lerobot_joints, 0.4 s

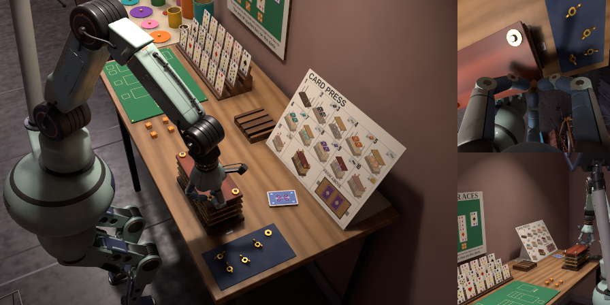R joints 58 19 105 16 52 73, 251 -384 133, 6 4 -100, -77 -63 -7, 15, tips 0 -16 132, 13 8 132, -14 8 132. Torso joints 228. Base. Camera -50 -1092 1079, 32 63 -71, 89 -45 0
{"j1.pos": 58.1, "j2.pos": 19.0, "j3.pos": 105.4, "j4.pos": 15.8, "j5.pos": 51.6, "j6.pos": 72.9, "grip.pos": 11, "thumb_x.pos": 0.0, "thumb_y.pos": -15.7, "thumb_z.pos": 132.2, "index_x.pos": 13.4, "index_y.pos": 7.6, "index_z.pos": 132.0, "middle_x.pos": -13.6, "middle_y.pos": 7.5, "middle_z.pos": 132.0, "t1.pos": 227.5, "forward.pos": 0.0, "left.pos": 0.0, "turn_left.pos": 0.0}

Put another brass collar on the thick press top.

{"j1.pos": 57.9, "j2.pos": 20.0, "j3.pos": 106.1, "j4.pos": 16.2, "j5.pos": 49.9, "j6.pos": 72.5, "grip.pos": 0, "thumb_x.pos": 0.0, "thumb_y.pos": -14.1, "thumb_z.pos": 130.7, "index_x.pos": 9.1, "index_y.pos": 5.1, "index_z.pos": 129.2, "middle_x.pos": -9.6, "middle_y.pos": 4.9, "middle_z.pos": 129.4, "t1.pos": 227.5, "forward.pos": 0.0, "left.pos": 0.1, "turn_left.pos": 0.0}
